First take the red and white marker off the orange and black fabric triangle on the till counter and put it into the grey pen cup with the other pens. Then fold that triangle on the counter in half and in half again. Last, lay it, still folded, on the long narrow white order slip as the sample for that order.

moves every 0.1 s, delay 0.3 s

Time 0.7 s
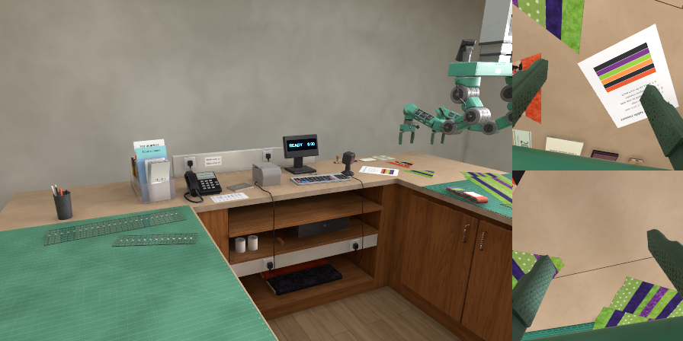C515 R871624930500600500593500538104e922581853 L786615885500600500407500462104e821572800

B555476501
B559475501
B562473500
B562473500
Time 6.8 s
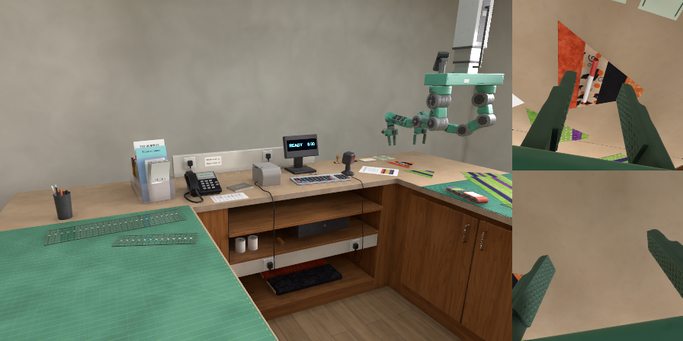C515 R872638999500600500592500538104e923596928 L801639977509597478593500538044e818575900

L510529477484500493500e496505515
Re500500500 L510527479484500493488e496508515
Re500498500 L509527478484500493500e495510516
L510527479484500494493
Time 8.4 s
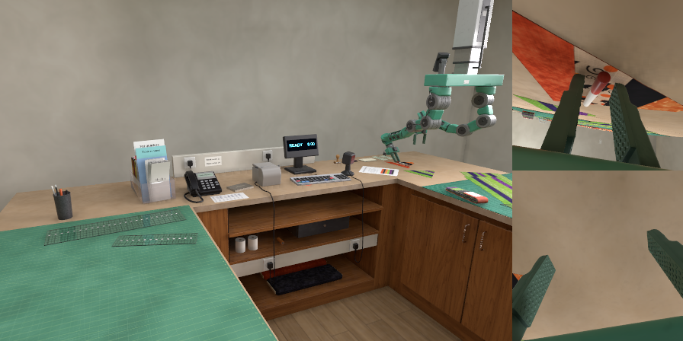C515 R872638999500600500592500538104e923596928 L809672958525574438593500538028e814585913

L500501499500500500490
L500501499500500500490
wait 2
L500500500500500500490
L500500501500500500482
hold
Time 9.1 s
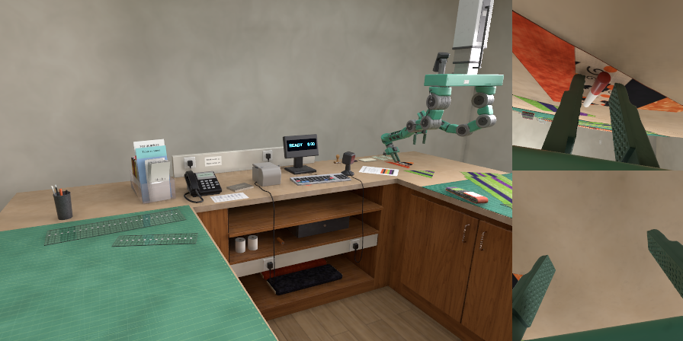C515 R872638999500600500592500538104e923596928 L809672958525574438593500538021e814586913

hold
hold
hold
hold
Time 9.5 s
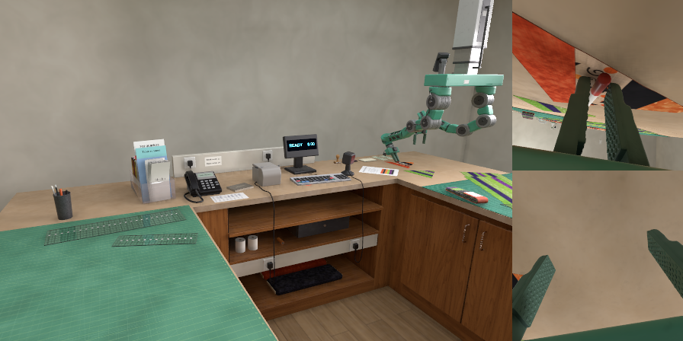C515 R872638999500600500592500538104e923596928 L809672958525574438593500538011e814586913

hold
hold
hold
hold
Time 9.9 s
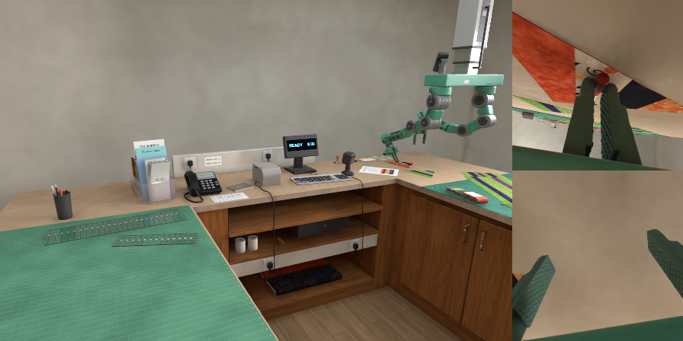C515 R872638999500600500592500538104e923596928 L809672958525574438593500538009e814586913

R502497508501493498500 L500486501504500502500e504506485
R504494516503486496500 L499473502508500504500
R504493521504482496500 L499467503513500505500
R504495521504482496500 L498469504515500506500
R504493521504483496500 L497469506517500507500
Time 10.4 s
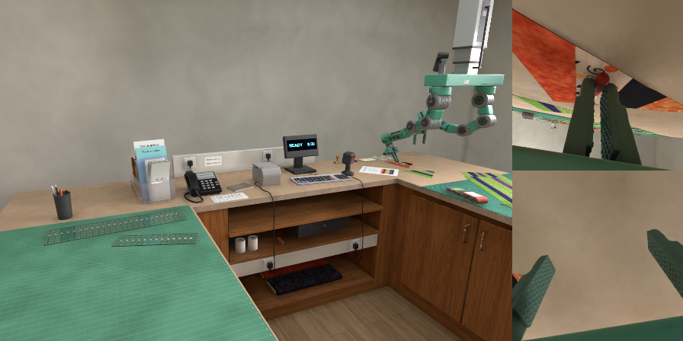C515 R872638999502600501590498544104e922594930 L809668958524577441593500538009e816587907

R503492521504483495500e497498505 L496467509517500507500e509495467
R503492520504482495500e497501505 L492464513517499507500e506493475
R503492520503482496500 L487460518517498508500e504495481
R503492520503482496500 L483457522517497508500
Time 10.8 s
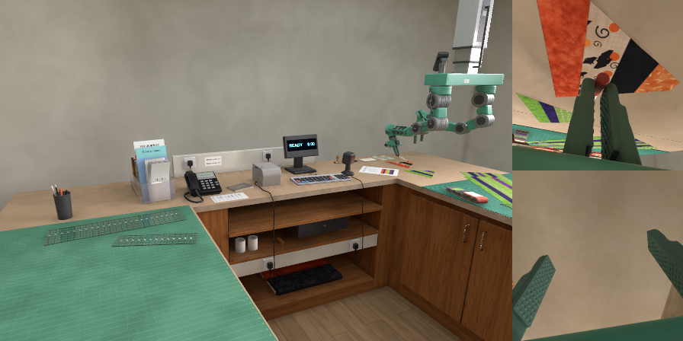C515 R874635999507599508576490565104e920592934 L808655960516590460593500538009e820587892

R503490520504483496500 L481456524517497508500
R503489518504483496500 L476456523517497508500
R503487517504483495493 L471455520517497508500
R502480518504483496500 L466456515514494507500
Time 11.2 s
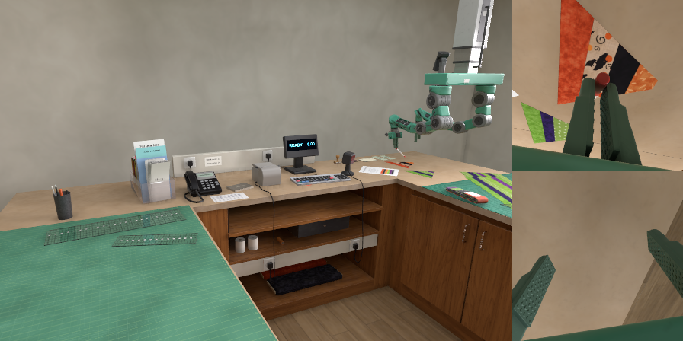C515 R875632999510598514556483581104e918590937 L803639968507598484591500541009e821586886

R502475519504484496487 L463456512511492506500
R503470517503485496500 L460458508508491506500
R502468514503485496482 L458460505507491506500
R501468512503486496500 L457461503507491505500
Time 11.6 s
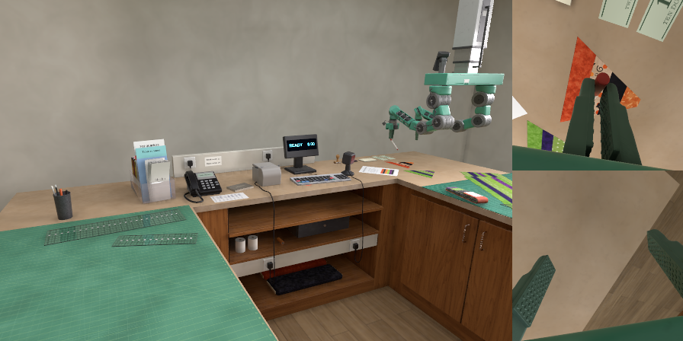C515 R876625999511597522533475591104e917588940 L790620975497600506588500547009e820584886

R501468512503486496491 L457462502507491505500
R501467512503486497500 L456462501507491506500
R501467512503485497493 L456462499507491506500
R501468512503485496500 L456464495507491505500
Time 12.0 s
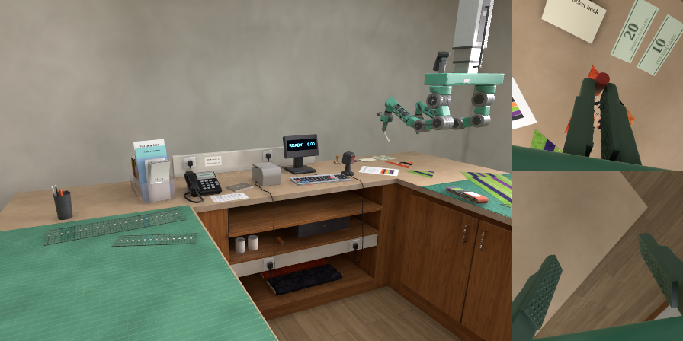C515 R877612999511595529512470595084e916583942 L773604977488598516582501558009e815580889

R501468512503486496493 L455464491507490506500
R501468512503486496500 L454466487506490506500
R501468512503486497492 L455467483505490506500
R500468512503486497500 L455469479504490506500
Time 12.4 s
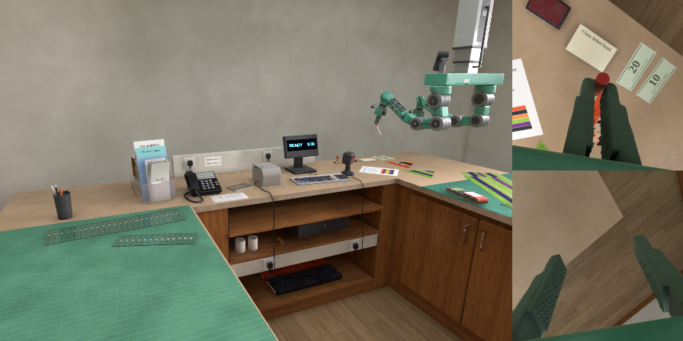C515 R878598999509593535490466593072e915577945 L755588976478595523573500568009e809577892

R500470511503487497500 L455471476504489507500
R500481507502491498500 L455473474503489507500
L456473473503490506500
R501500500 L457473472504490506500
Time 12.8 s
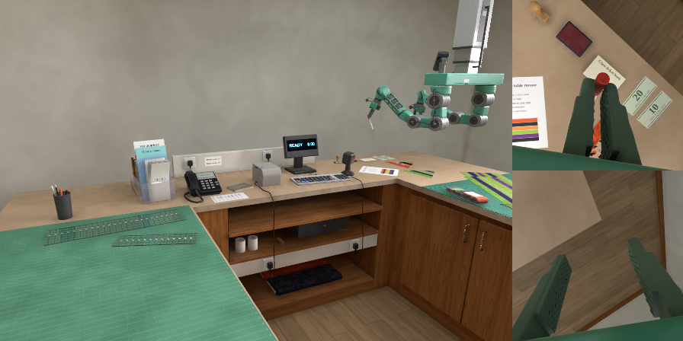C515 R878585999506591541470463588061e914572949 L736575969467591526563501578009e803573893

L457474470504489507500
Re501489496 L458476467504489507500
L460478464504489506500
Re501492498 L463481459503489504500
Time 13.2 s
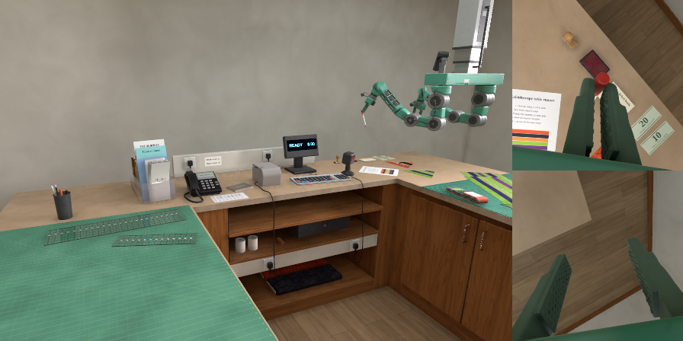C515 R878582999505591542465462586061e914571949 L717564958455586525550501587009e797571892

L466485455501488503500
L470488451500488501500
L474492449500488500500
L476494447500488500500
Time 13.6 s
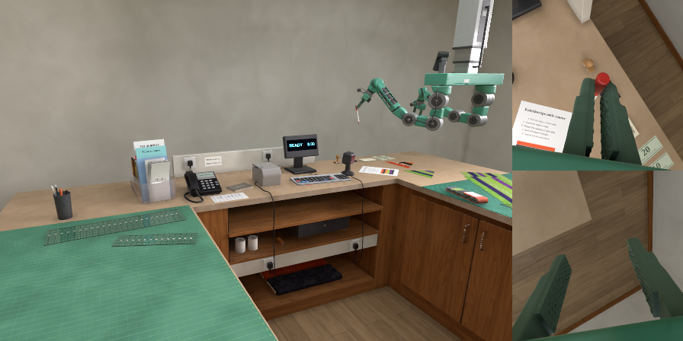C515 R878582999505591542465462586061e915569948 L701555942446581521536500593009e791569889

L478496446499489500500
L478496446499489500500
L478496446500488500500
L478496446500488501500
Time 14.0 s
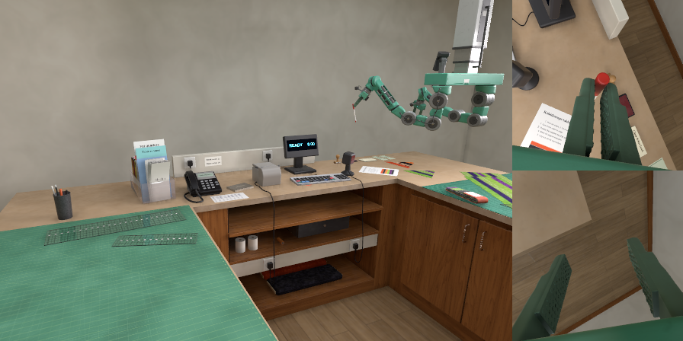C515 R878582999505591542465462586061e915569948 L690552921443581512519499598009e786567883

L479496445500488501500
L480496446499489500500
L480495449499489500500
L487497468500493500500
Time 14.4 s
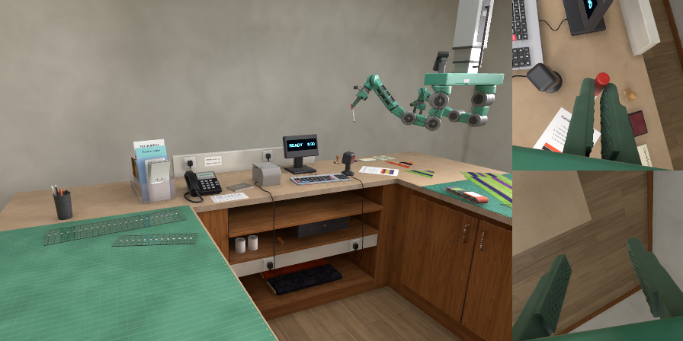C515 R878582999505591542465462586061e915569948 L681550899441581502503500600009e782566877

hold
hold
hold
hold
